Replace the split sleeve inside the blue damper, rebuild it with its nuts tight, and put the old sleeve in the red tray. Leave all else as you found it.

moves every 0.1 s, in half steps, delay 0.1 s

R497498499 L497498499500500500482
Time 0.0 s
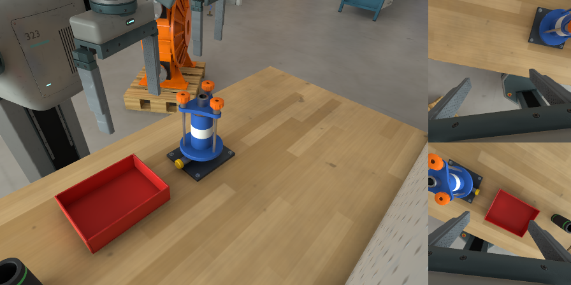C541 R467573355500600500458500409128e407518296 L502579449500600500458500409128e502525533

R491498494 L498496489500504500500
R479498483 L497494473500508500500
R456498460 L495488443500522500500
R432498435 L495484410500540500500
R414500415e402528448 L493478382499558498500e529480382
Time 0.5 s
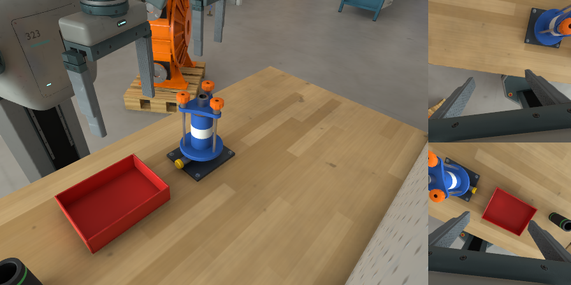C541 R463573351500600500458500409128e404519294 L502578443500600500452500413110e503524529

R407500408e389532447 L493476367499566498500e526480367
R417498419e402530458 L492476363499570498500e522482360
R434498441e425528471 L493476365500570500500e517490356
R460498466 L496476365499568498500e511496358
L497478370497566499500e503500361
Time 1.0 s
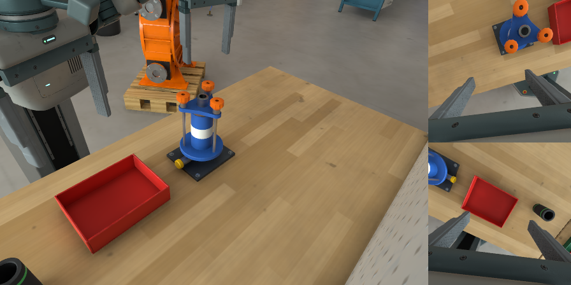C541 R447573334500600500458501409128e383525284 L501573415500600501416500446110e509520502

R493498497 L497480389497554499500
L496486416497536499500
L498490451499518498500
hold
L498496497
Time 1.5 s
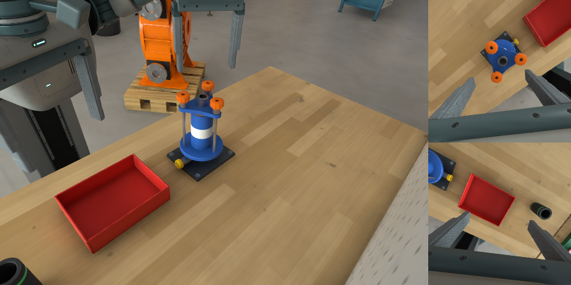C541 R446573333500600500458500409128e380526283 L501570395500600501403500474110e509519479

hold
hold
hold
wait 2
R499496506 L499496506
hold
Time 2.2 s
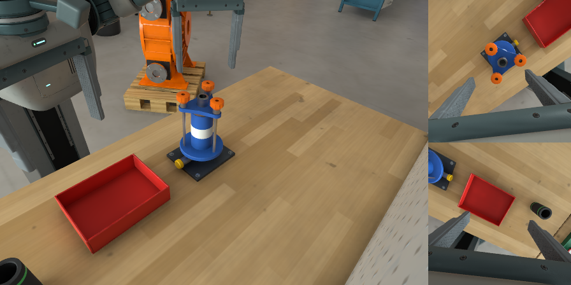C541 R446573333500600500458500409128e380526283 L501570395500600500403500474110e508519478

hold
L498498504
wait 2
L499504510500500500460
L503514519500500500460
L506536530500500500460
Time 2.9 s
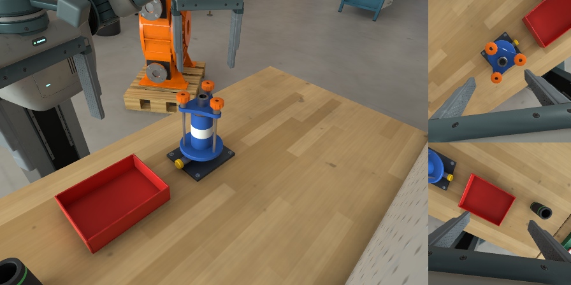C541 R446573333500600500458500409128e381526283 L500570395500600500403500474092e508519478

L509554535498500501473
L507564529e517536529
L505560518
L500548507
L498534504
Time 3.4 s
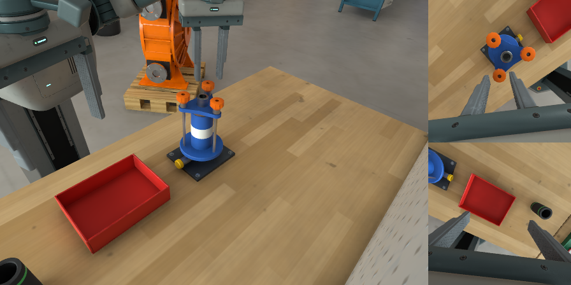C541 R446573333500600500458500409128e381526283 L502580401500600500403500474043e511525484

L497518502
hold
hold
hold
L499500503500500500460
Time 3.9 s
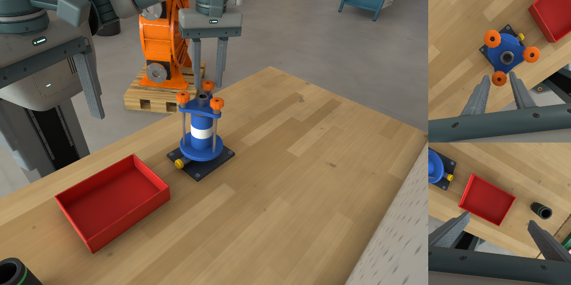C541 R446573333500600500458500409128e381526283 L502585401500600500403500474043e512527485

L499498503500500500460
L498498501500500500470
hold
L498498501500492500500
L498500501500450500500
L498500501500402500500e491476501
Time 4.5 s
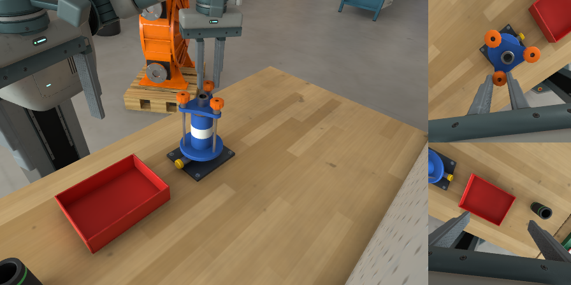C541 R446573333500600500458500409128e381526283 L502585401500600500404500473029e512527485

R498498501 L498500501500364500500
L498500501500352500500e483458500
L498500501500348500500
L498500501500348500500e480458499
L498500501500348500500
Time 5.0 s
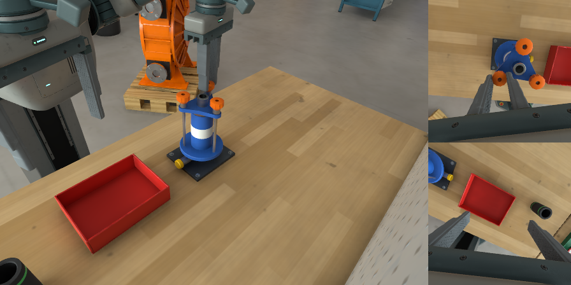C541 R446573333500600500458500409128e381526283 L502585401500600500459500409029e510520486

L498500501500348500500e476456497
L498500501501348502500
L498500501501348502500e472452495
L498500501500348500500
L498500501500348500500
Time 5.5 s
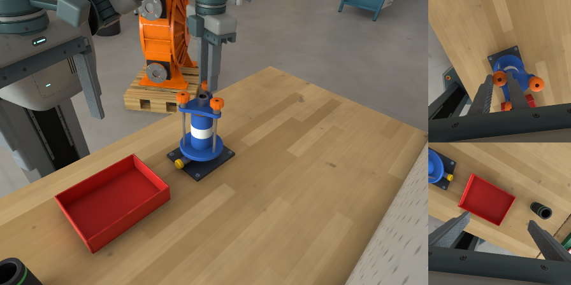C541 R446573333500600500458500409128e381526283 L502585400500600500564500423029e505511485

L499500503500348500500e467452491
L499500503500348500500
L499500503500348500500e458446485
L499500503500348500500
L498500504500348500500e452446479
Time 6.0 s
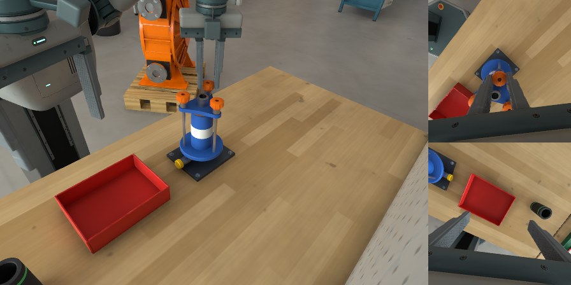C541 R446573333500600500458500409128e381526283 L502585400500600500597500524029e497500484

L498500504500348500500
L498500504500348500500e445446472
L498500504500348500500
L497500502500348500500e436448461
L495500503500352500500
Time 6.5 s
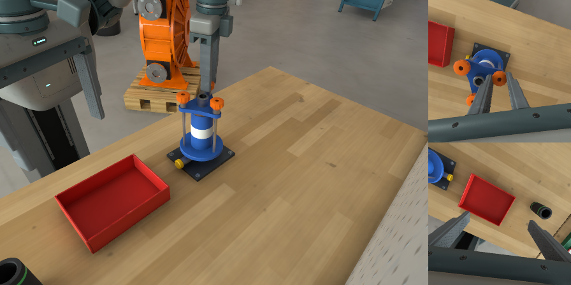C541 R446573333500600500458500409128e381526283 L503585400500600500521500598029e486488479

L497500502500380500500e462472472
L497500502500414500510e493496490
L497500502500454500500
hold
hold
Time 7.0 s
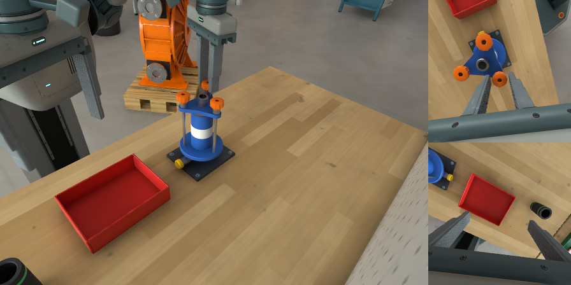C541 R446573333500600500458500409128e381526283 L502585400500600500444500583039e479482475

L497498502500508500500e518512505
L497500502500550500500e566552530
L499500503500598500500e591576542
L502500503498634501500
L504498502498648501500
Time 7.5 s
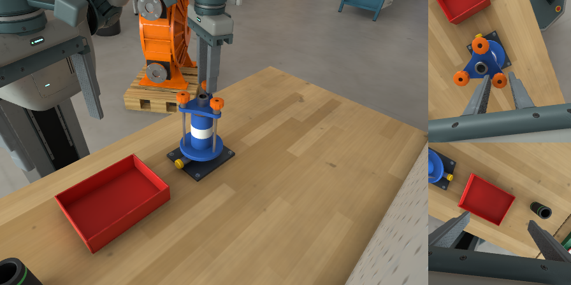C541 R445573333500600500458500409128e381526283 L502585400500600501462499593039e486488479

L498498501500650500500
L497496502499652498500e548558514
L497498502499652498500
L499498503498652501500
L499500503500652500500e538556506
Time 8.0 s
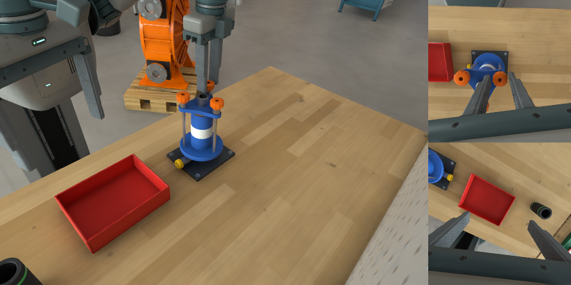C541 R445573333500600500458500409128e381526283 L502585400500600500566500575039e498501484

L501500504500652500500
L498498504500652500500
L498498504500652500500e529550500
L499498503500652500500
L499500503500650500500
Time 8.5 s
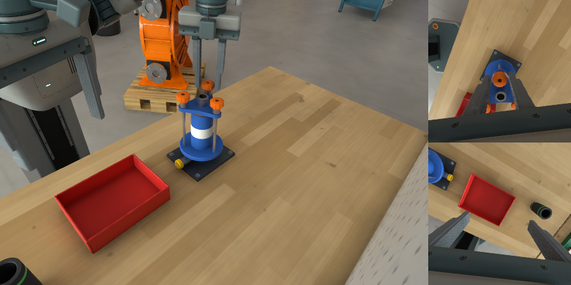C541 R446573333500600500458500409128e381526283 L502585400500600500597500474039e506513486

L498500501500642500500e520540494
L498500501500634500500e513526494
L499498503500634500500
L498498504500642500500e514532496
L499498503500648500500
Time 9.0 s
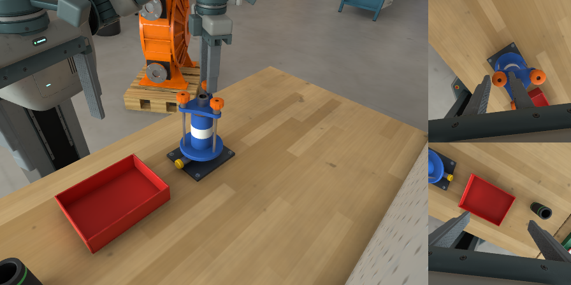C541 R446573333500600500458500409128e381526283 L502585400500600500526500403039e509520485

L499498503500650500500
L499498503500650500500e516542492
L499500503499648498500
L498498501499630498500
L497500502500600500500
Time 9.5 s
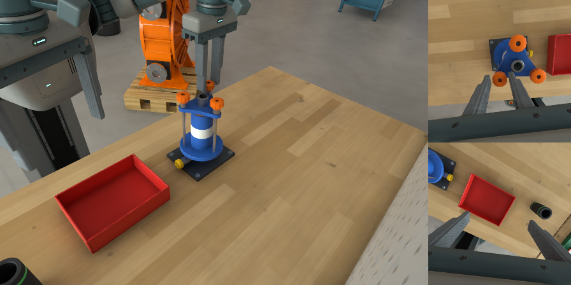C541 R446573333500600500458500409128e381526283 L502585400500600500427500432039e513528485

L498498501500564500461e504514492
hold
L499498503
hold
L499498503500474500500
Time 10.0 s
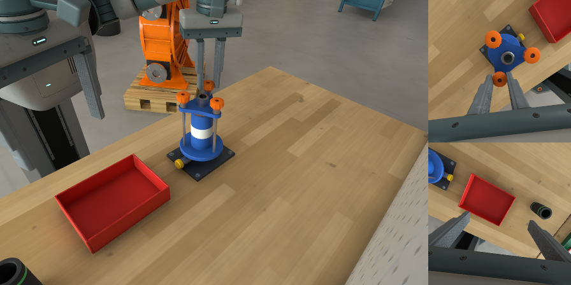C541 R446573333500600500458500409128e381526283 L502585400500600500404500474030e514532484

L499498503500430500500
L499498503500388500500e491474504
L499498503500364500500
L499498503500358500500
L499498503500356500500e485462503
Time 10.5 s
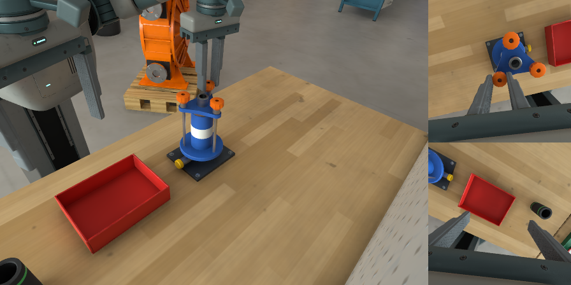C541 R446573333500600500458500409128e381526283 L502585400500600500429500429030e513528485

L497498502500356500500
L497498502500356500500
L497498502500356500500e483462500
L497498502501356502500
L497498502501356502500e479456497
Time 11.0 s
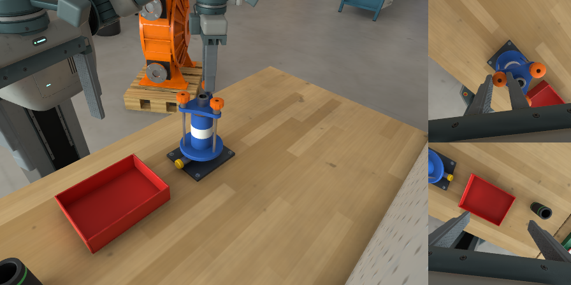C541 R446573333500600500458500409128e381526283 L502585400500600500527500404030e509520486

L498498501501356502500
L498498501500356500500
L498498501500356500500e475458495
L498498501500356500500
L498498501500356500500e468452492
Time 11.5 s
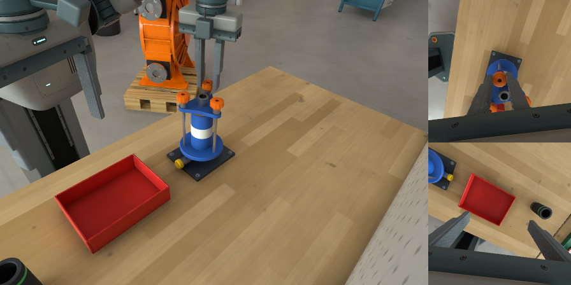C541 R446573333500600500458500409128e381526283 L502585401500600500597500476030e505510486

L498498501498356501500
L498498501498356501500e463450488
L498498501498356501500
L498498501500356500500
L498498501500356500500e458452480
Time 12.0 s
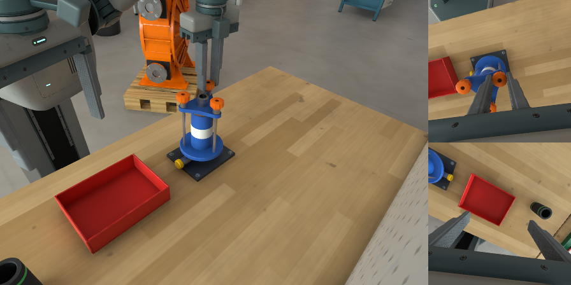C541 R446573333500600500458500409128e381526283 L502585401500600500568500573030e497500484

L498498501500356500500
L498498501500356500500e449448474
L498498501500356500500
L497498502500356500500
L497498502500356500500
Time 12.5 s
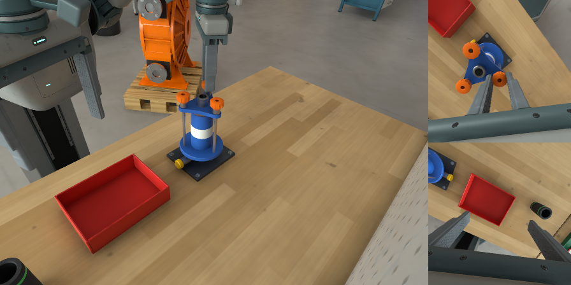C541 R446573333500600500458500409128e381526283 L502585400500600500470500595030e487489480

L498498501500382500500e447460464
L498498501500426500500
hold
hold
hold
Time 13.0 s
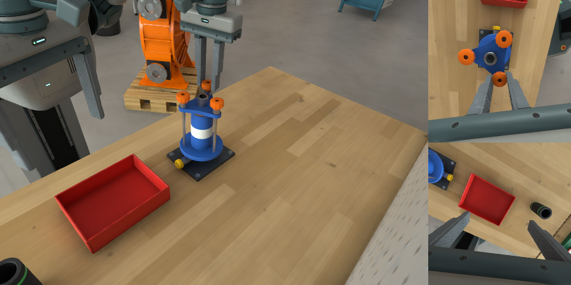C541 R446573333500600500458500409128e381526283 L502585400500600500413500550030e477481474

hold
L497498502500502500510
hold
hold
L499498503
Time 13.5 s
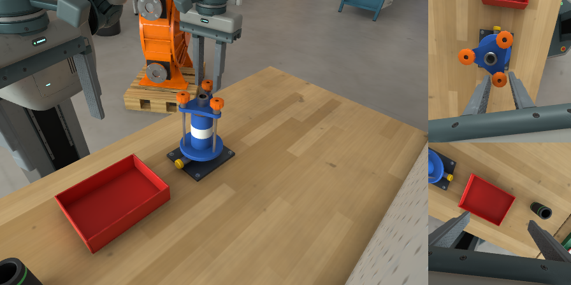C541 R446573333500600500458500409128e381526283 L502585400500600500413500549040e477481474

L498498504500528500500e538530518
L498500504500576500500e593576546
L501500504500618500500e614600556
L505500504498642501500
L505498504497648499500
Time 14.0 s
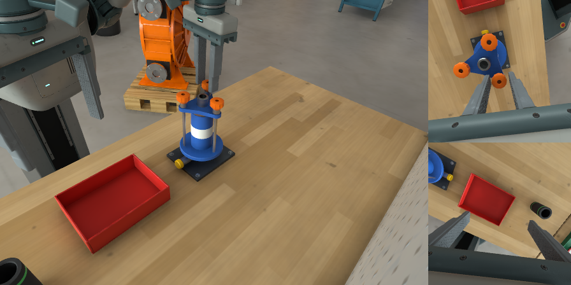C541 R446573333500600500458500409128e381526283 L502585400500600501443499582040e488490480

L498496501499650498500
L497496502499652498500
L497498502500652500500e539554505
L499500503500652500500
L499500503500652500500
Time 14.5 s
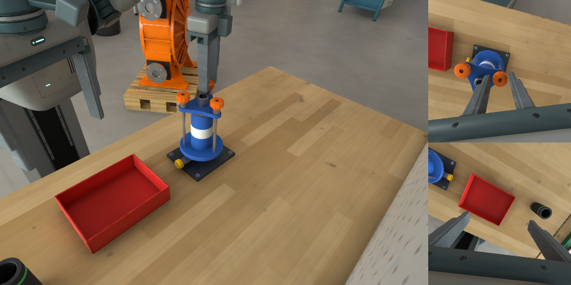C541 R445573333500600500458500409128e380526283 L502585400500600500548500588040e500504485

L499500503500652500500
L499498503500652500500e531552499
L499498503500652500500
L498498504500652500500
L498500504500648500500e519538497
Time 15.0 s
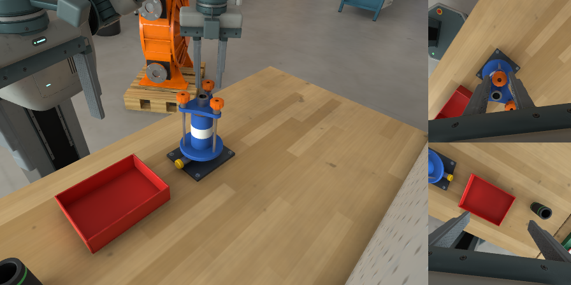C541 R446573333500600500458500409128e381526283 L502585400500600500600500495040e507514486

L499500503500640500500e513528498
L499498503500634500500
L498498501500636500500
L499498503500644500500e517540493
L499500503500648500500
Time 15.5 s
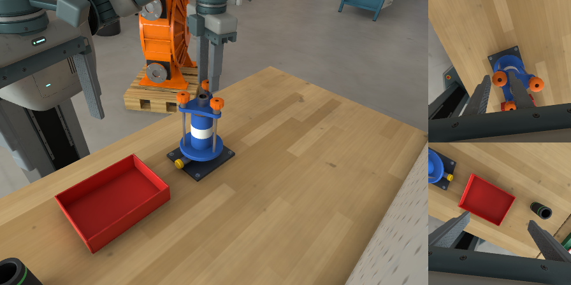C541 R446573333500600500458500409128e381526283 L502585400500600500547500412040e510522485

L499498503500650500500
L498500504500650500500e514540493
L497498502500642500500
L499498503499616498500
L498498501499582498460
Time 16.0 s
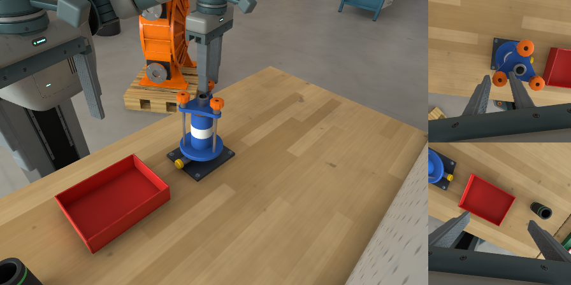C541 R446573333500600500458500409128e381526283 L502585400500600500444500417040e513530484

L499500503500546500500
hold
hold
L499498503500492500500e496486501
L498498504500450500500e486458504
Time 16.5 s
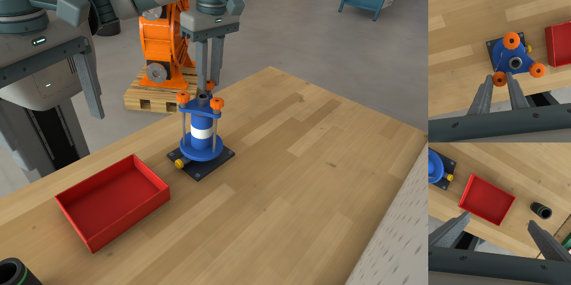C541 R446573333500600500458500409128e381526283 L502585400500600500423500436029e514533483

L498498504500402500500e481446508
L498498504500366500500
L497498502500354500500e482456502
L497498502500356500500
L497498502500364500500
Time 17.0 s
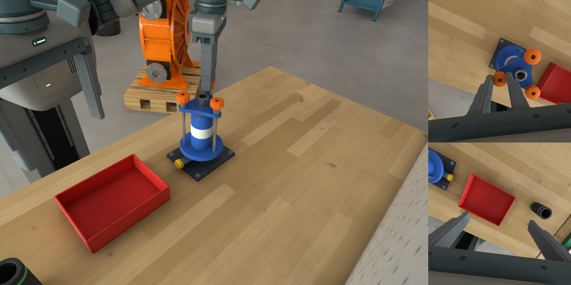C541 R446573333500600500458500409128e381526283 L502585400500600500489500401029e511524485

L498498501500364500500
L498498501498360501500
L498498501498352501500
L498498501498350501500
L498498501498348501500e477458498
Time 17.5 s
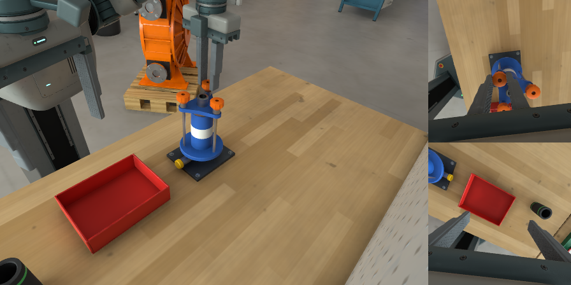C541 R446573333500600500458500409128e381526283 L502585401500600500580500440029e508516486

L498498501498348501500
L498498501500348500500
L498498501500348500500e468452492
L498498501500348500500
L498500501500348500500e461448488
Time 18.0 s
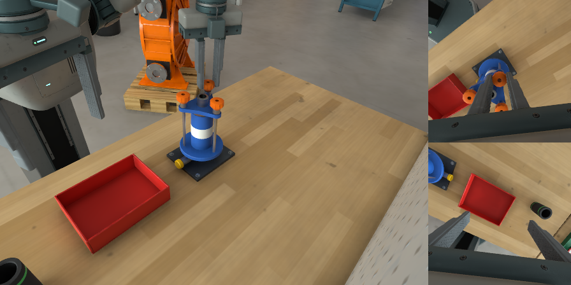C541 R446573333500600500458500409128e381526283 L502585401500600500589500545029e502507485

L498500501500348500500
L498500501500348500500
L498500501500348500500e453446481
L498500501500348500500
L498500501500348500500
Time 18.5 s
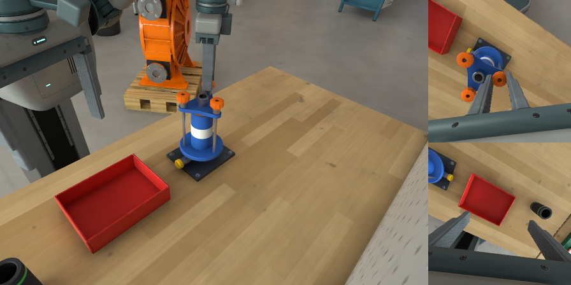C541 R446573333500600500458500409128e381526283 L502584400500600500498500600029e493495482

L498500501500348500500
L498500501500368500500
L498500501500400500510e482486488
L498500501500440500500e504504499
hold
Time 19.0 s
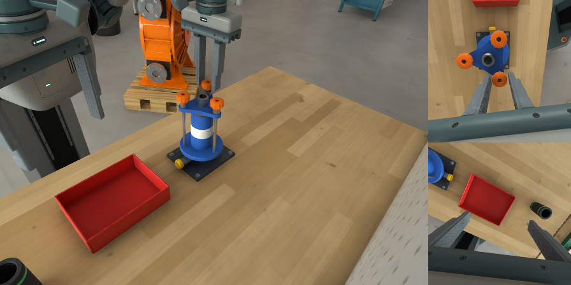C541 R445573333500600500458500409128e381526283 L502584400500600500417500556039e483485477

L499498506500520500500
L498496504500576500500
L498496504499620498500
L499498503499644498500
L501500504500650500500
